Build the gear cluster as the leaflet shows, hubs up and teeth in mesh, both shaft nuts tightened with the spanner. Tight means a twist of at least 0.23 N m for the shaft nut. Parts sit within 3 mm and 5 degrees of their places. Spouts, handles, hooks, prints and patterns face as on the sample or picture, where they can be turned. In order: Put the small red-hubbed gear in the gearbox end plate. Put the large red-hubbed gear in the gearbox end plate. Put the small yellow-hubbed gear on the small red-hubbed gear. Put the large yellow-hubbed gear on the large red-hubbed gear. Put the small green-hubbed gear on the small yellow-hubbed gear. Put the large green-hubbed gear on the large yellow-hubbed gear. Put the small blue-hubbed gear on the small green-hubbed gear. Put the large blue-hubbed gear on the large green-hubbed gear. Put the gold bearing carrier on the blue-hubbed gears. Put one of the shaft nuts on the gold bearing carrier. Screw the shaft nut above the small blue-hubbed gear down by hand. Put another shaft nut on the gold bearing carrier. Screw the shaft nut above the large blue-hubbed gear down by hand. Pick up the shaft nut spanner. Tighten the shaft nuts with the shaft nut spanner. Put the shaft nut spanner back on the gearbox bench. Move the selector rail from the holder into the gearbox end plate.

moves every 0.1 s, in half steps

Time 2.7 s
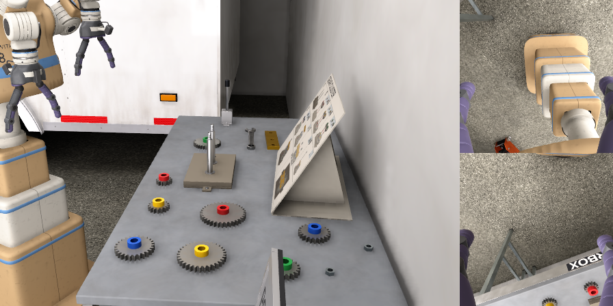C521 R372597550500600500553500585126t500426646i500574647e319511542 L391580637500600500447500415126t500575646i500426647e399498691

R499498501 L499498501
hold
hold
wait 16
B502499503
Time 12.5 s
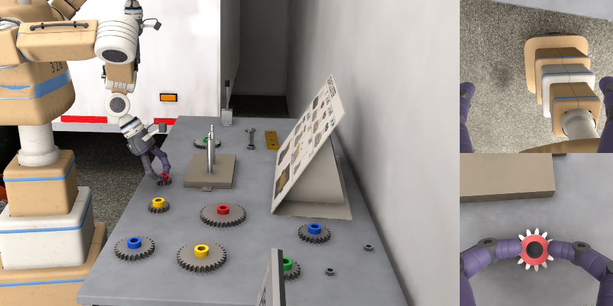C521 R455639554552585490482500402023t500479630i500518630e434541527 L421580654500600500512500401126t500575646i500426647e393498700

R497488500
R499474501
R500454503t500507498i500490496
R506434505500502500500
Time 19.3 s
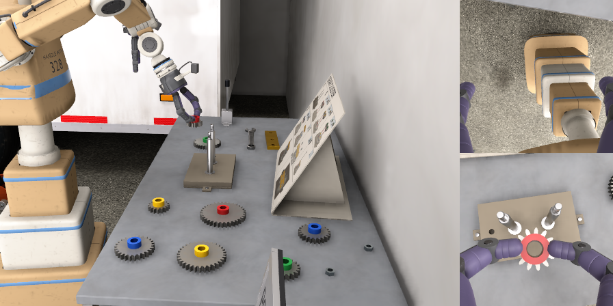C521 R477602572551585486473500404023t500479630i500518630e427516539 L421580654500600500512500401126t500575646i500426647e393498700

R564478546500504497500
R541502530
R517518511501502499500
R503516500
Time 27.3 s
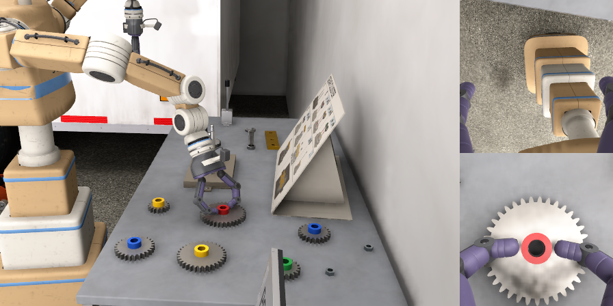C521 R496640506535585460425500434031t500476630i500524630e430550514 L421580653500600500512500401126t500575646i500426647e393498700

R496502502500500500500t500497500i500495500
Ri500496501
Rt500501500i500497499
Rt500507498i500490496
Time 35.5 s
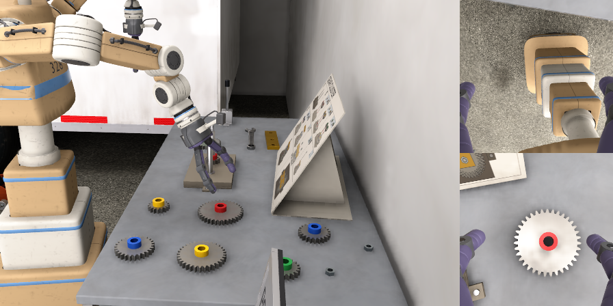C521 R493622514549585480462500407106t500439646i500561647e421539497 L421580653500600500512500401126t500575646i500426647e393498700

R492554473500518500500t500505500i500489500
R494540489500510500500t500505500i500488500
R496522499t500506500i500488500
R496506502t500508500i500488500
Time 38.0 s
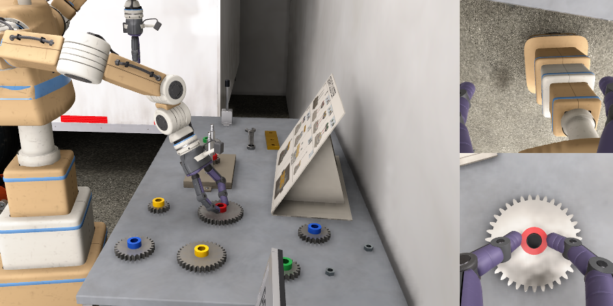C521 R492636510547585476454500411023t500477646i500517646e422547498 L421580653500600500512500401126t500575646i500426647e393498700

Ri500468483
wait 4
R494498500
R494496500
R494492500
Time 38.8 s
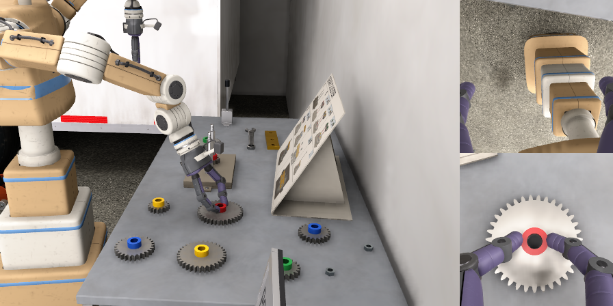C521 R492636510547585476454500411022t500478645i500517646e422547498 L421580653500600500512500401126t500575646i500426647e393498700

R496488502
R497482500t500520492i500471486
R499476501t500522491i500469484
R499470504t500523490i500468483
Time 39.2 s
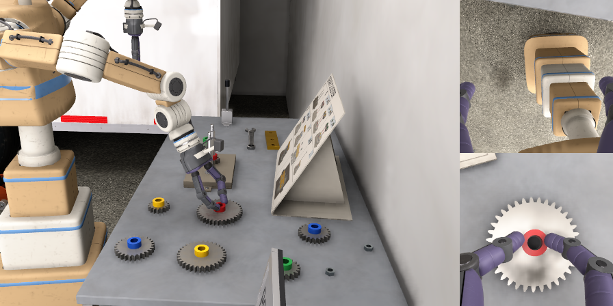C521 R492634509547585476454500411008t500485644i500509643e422546498 L421580653500600500512500401126t500575646i500426647e393498701

R496474504
R496486502t500514494i500482491
R497494500
Rt500496505i500508507
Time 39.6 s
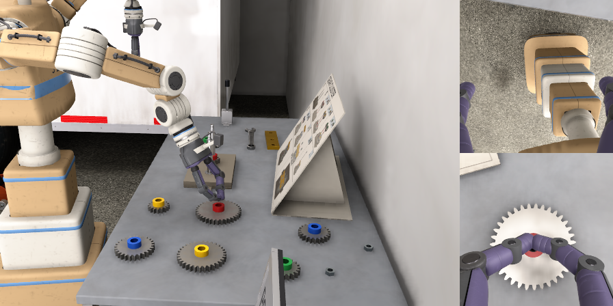C521 R492632509547585476454500411000t500491643i500502641e422544497 L421580653500600500512500401126t500575646i500426647e393498700

Rt500497504i500506506
Rt500499502i500504504
Rt500504501i500499502
R496496502t500494500i500511500
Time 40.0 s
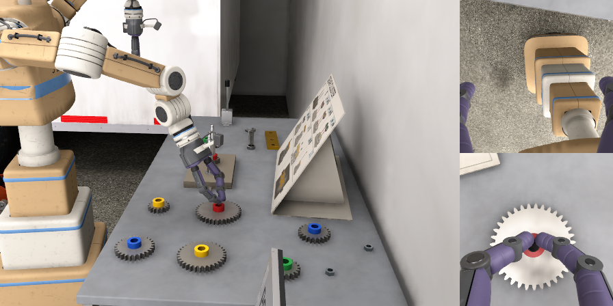C521 R492632509547585476454500411000t500490646i500506647e422544497 L421580653500600500512500401126t500575646i500426647e393498700

R490500502t500483500i500521500
R486502503
R487502505
hold
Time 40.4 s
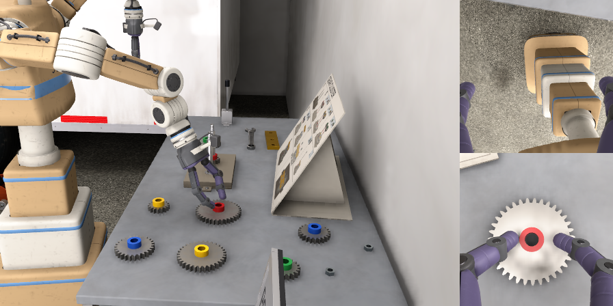C521 R490632510547585476454500411037t500473646i500526646e421545497 L421580653500600500512500401126t500575646i500426647e393498700

hold
hold
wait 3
R499506501
R500516503
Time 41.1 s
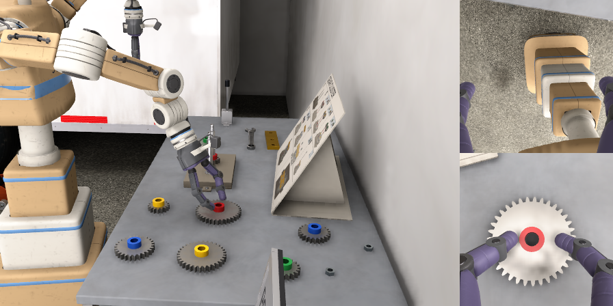C521 R490634510547585475454499411038t500472646i500527646e421545497 L421580653500600500512500401126t500575646i500426647e393498700

R500518506
R500512506
hold
hold
Rt500499500
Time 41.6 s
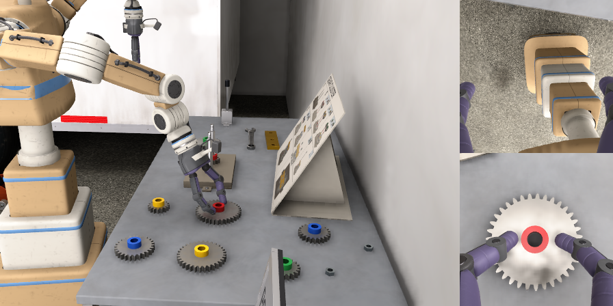C521 R491636510547585476454500411038t500472646i500527646e422547498 L421580653500600500512500401126t500575646i500426647e393498700

hold
Rt500504500i500496500
hold
Rt500504500i500496500
Rt500504500i500496500
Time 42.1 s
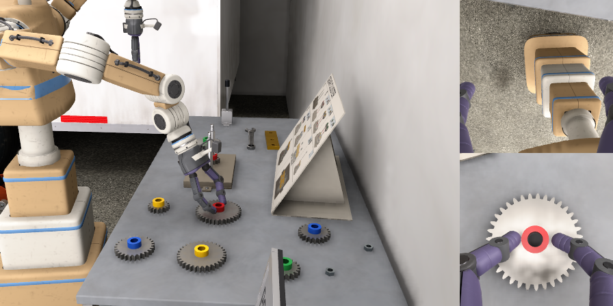C521 R491636511547585476454500411031t500476646i500523646e422547498 L421580653500600500512500401126t500575646i500426647e393498700

Rt500504500i500496500
Rt500504500i500496500
Rt500499500i500496500
R496500499t500504499i500495499
Rt500513495i500482493
R497500500500500500500t500522491i500472486
Rt500524490i500469484
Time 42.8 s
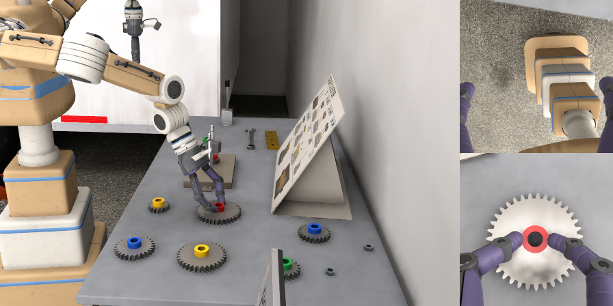C521 R491636511547585476454500411022t500479645i500518646e422547498 L421580653500600500512500401126t500575646i500426647e393498700

Ri500469484
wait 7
R497496500
R497494500
R497492500
Rt500517494i500476490
R497492500t500518493i500475489
Rt500521492i500472487
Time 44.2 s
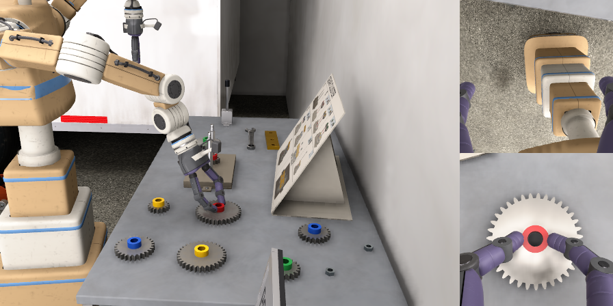C521 R491636510547585476454500411022t500479645i500518646e422547498 L421580653500600500512500401126t500575646i500426647e393498700

Rt500523490i500469484
hold
hold
R497490503
hold
R499488501
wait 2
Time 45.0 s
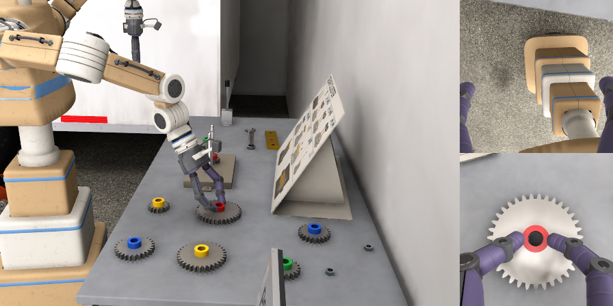C521 R491636510547585476454500411022t500480645i500518646e422546497 L421580653500600500512500401126t500575646i500426647e393498701

hold
R496492502
R496498502i500473486
R496496502t500514494i500476488
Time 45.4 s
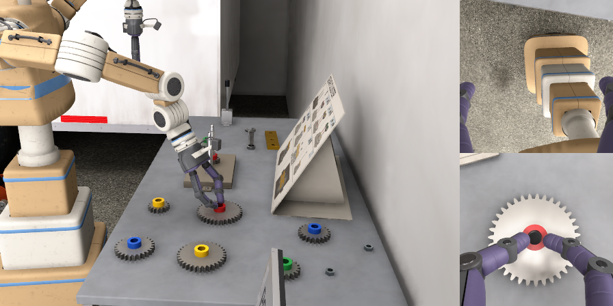C521 R491635510547585476454500411013t500485644i500515644e422546497 L421580653500600500512500401126t500575646i500426647e393498700

Rt500512495i500479490
R497494503t500507498i500487495
Rt500504499i500490497
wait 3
Ri500491496
Rt500496502i500500501
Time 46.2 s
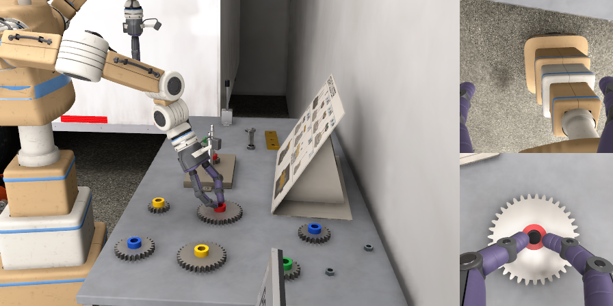C521 R491634510547585476454500411013t500484644i500514645e422546497 L421580653500600500512500401126t500575646i500426647e393498700

Rt500476507i500520506
Rt500458506i500547505
Rt500451500i500552501
R497496500t500465495i500536496
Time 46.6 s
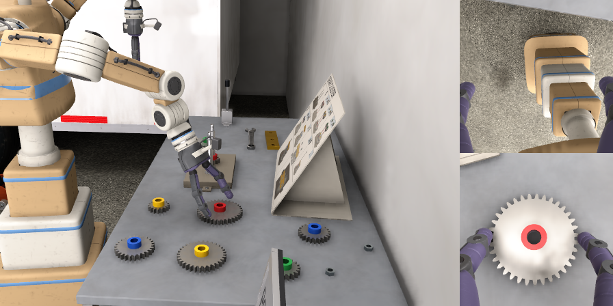C521 R491634510547585476454500411106t500437650i500560651e422546497 L421580653500600500512500401126t500575646i500426647e393498700

Ri500521495
hold
Rt500498499
Rt500505499i500495499
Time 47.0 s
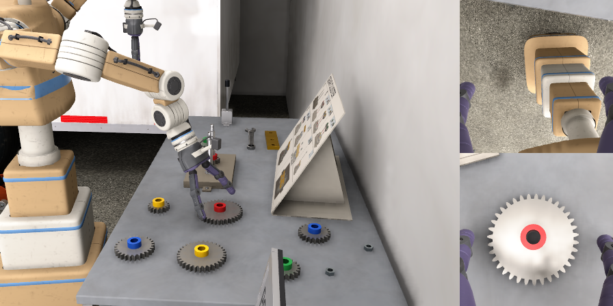C521 R491634510547585476454500411126t500426646i500573647e422546497 L421580653500600500512500401126t500575646i500426647e393498700

R500496500502500504500t500512500i500489500
R503498500503500508500t500513500i500489500
R506498500505500510500t500510500i500490500
R506498500506500511500t500506499i500490499
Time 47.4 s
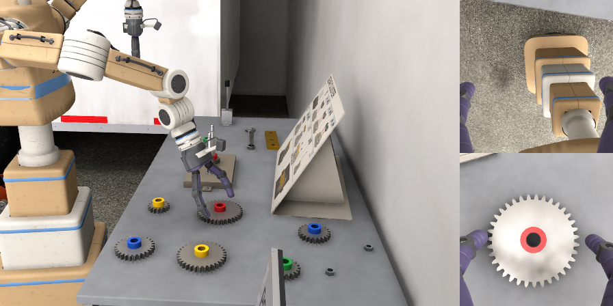C521 R492635510542588478454500411101t500441646i500559647e423546499 L421580653500600500512500401126t500575646i500426647e393498700

R504496501506500511500t500504499i500490499
R504496501506500511500t500505500i500489500
R504496498505500510500t500507500i500488496
R503496500506500508500t500508500i500488492
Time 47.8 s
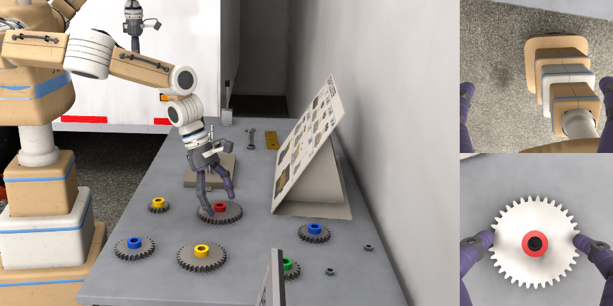C521 R493635510535592482454500411078t500449646i500544644e424546501 L421580653500600500512500401126t500575646i500426647e393498700

Rt500508500i500486486
R499496501t500507498i500488488
Rt500507494i500496493
Rt500508491i500497497
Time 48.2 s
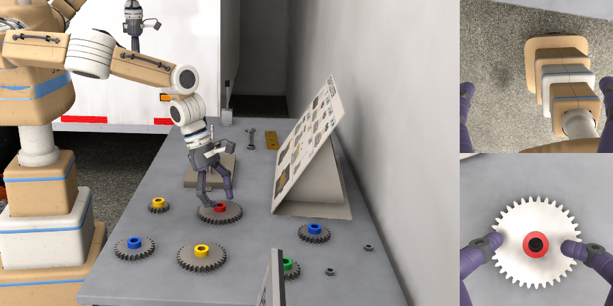C521 R493635510534593483454500411056t500459642i500531631e425546502 L421580653500600500512500401126t500575646i500426647e393498700

Rt500511488i500498499
Rt500510495i500497499
Rt500506500i500489496
Rt500497501i500499500
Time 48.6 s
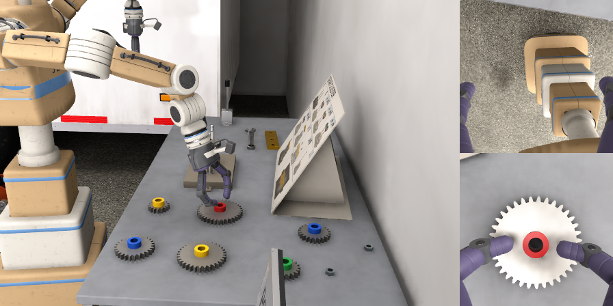C521 R493635510534593483454500411038t500469636i500525629e425546502 L421580653500600500512500401126t500575646i500426647e393498700

Rt500499495
Rt500501495
Rt500503496
Rt500502500i500495498
Rt500506499i500488495
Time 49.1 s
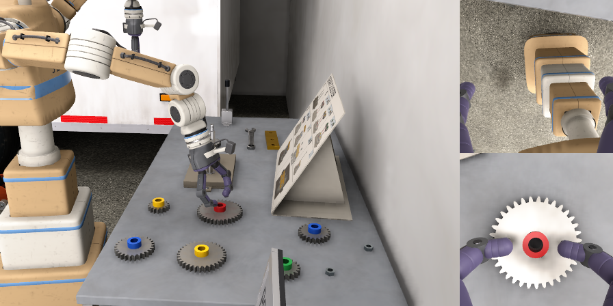C521 R493635510534593483454500411040t500470630i500527630e425546502 L421580653500600500512500401126t500575646i500426647e393498700

Rt500501500i500501501
R496498502i500506502
R496510502t500498500
R496522502
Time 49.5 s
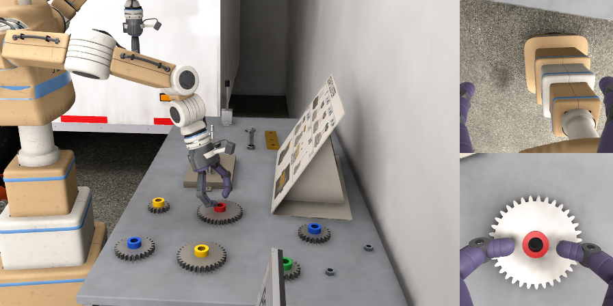C521 R493636510534593483454500411040t500471630i500527630e425546502 L421580653500600500512500401126t500575646i500426647e393498700

R496526502
R497520503
R497510503
hold
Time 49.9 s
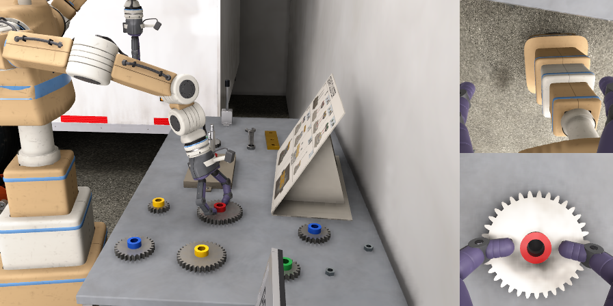C521 R493640510534593483454500411041t500471630i500529630e425549503 L421580653500600500512500401126t500575646i500426647e393498700

Ri500500501
hold
Rt500506500i500496501
hold
Ri500496501
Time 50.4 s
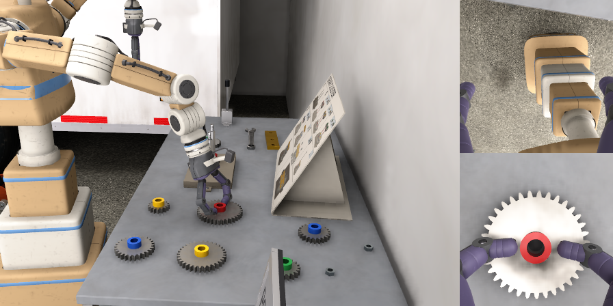C521 R493640510534593483454500411034t500475630i500527630e425549503 L421580653500600500512500401126t500575646i500426647e393498700

Ri500496501
Ri500496501
Rt500502501i500496501
Rt500502501i500496501
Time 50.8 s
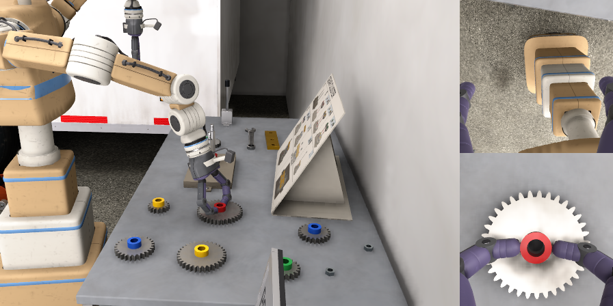C521 R493640510534593483454500411028t500477630i500522630e425549503 L421580653500600500512500401126t500575646i500426647e393498700

Rt500503501i500496501
Rt500500499i500497499
Rt500505497i500489495
Rt500510494i500482490
Rt500512494i500481490
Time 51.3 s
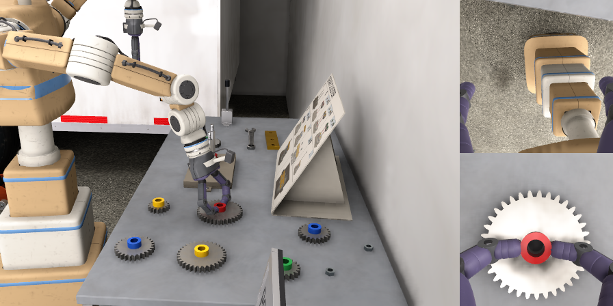C521 R493641510534593483454500411023t500479628i500519629e425549503 L421580653500600500512500401126t500575646i500426647e393498700

Rt500513494i500480490
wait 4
R497496500
R497494500
R496492502
R496490502t500510496i500485493
R499488501t500508497i500488495
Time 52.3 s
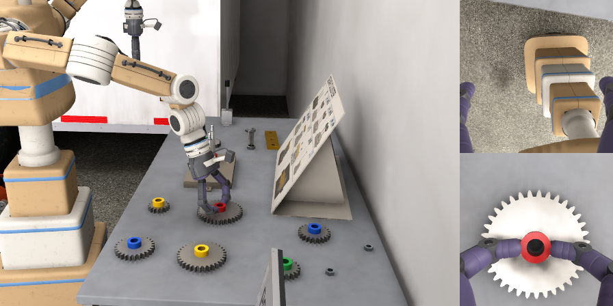C521 R493640510534593483454500411023t500479630i500519630e425549503 L421580653500600500512500401126t500575646i500426647e393498700

R499486501t500509496i500486493
R497486503t500511494i500484491
Rt500512493i500481489
R497488503t500513492i500480487
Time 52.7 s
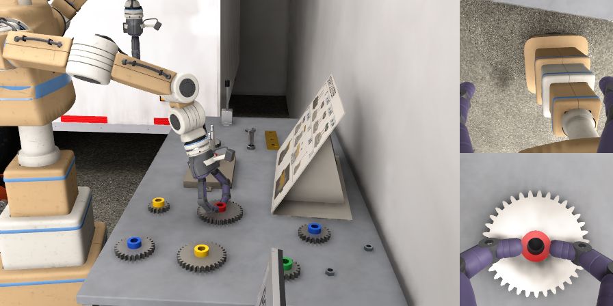C521 R493639510534593483454500411023t500479630i500519630e425548502 L421580653500600500512500401126t500575646i500426647e393498701

hold
Rt500515492i500478487
hold
hold
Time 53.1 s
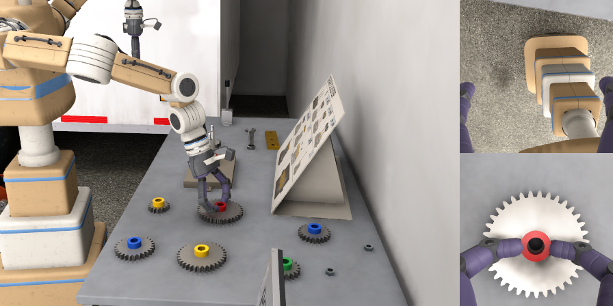C521 R493639510534593483454500411022t500480630i500519631e425548502 L421580653500600500512500401126t500575646i500426647e393498701

R496490502
hold
R497488503
hold
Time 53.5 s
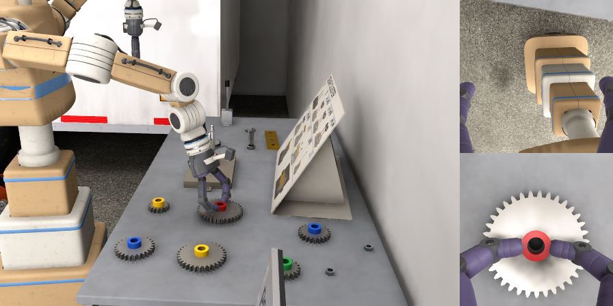C521 R493639510534593483454500411022t500480631i500519631e425548502 L421580653500600500512500401126t500575646i500426647e393498701

R497488503
hold
R494484503
hold
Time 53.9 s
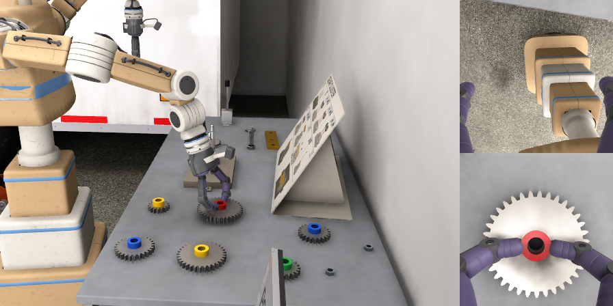C521 R493638510534593483454500411022t500480631i500519631e425547502 L421580653500600500512500401126t500575646i500426647e393498701

R496486502
hold
hold
hold
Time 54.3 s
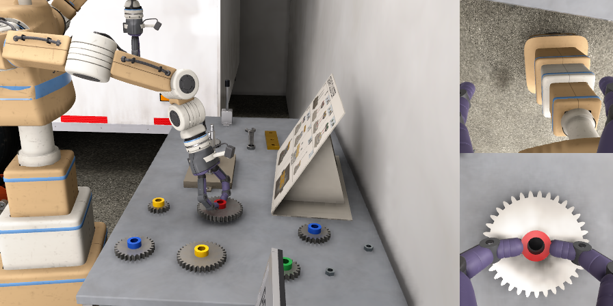C521 R493637510534593483454500411022t500480631i500519631e425547502 L421580653500600500512500401126t500575646i500426647e393498701

R496470504500496500500
R495444509500488500500
R494418524500478500500
R491404541500468500500
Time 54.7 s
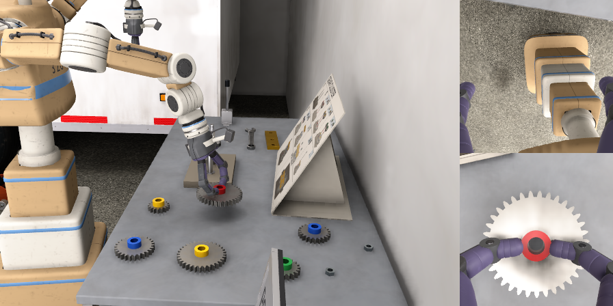C521 R493626513536593487465500406022t500480631i500519631e423542500 L421580653500600500512500401126t500575646i500426647e393498701

R488402560500464500500
R487406573500462500500
R486414583499460501500
R484418590499460501500
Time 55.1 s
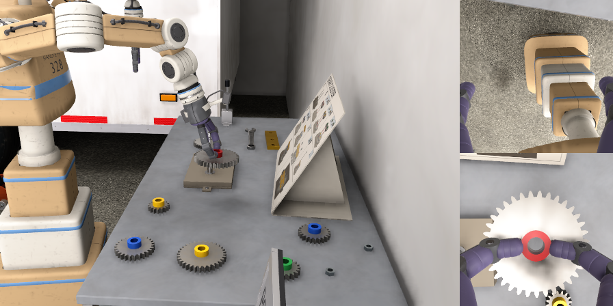C521 R490609528538593497492500400022t500480631i500519631e421532500 L421580653500600500512500401126t500575646i500426647e393498701

R482424595500460500500e507454534
R482432595500462500500
R482438601501462501500
R482450601501462501500
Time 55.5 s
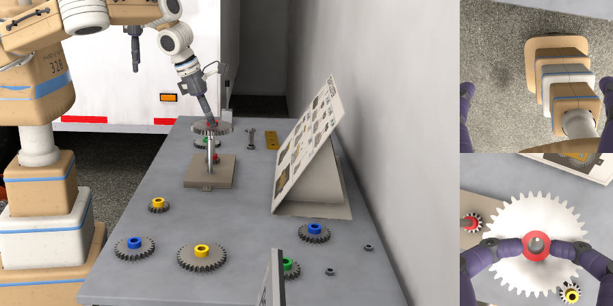C521 R487596548537593507520500402022t500480631i500519631e422524506 L421580653500600500512500401126t500575646i500426647e393498700

R483482594500462500500
R486516580500464500500
R489536547500476500500
R494534519501488499500
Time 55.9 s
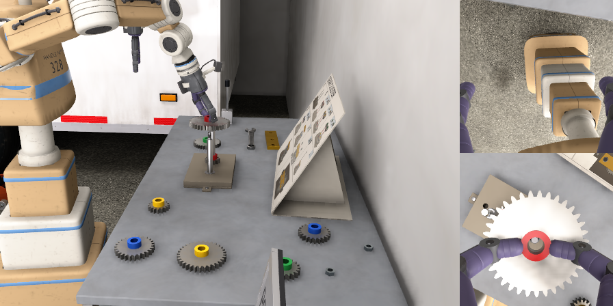C521 R485601562535593514540499408022t500480631i500519631e425524512 L421580654500600500512500401126t500575646i500426647e393498700

R496518502
R496502499
hold
hold
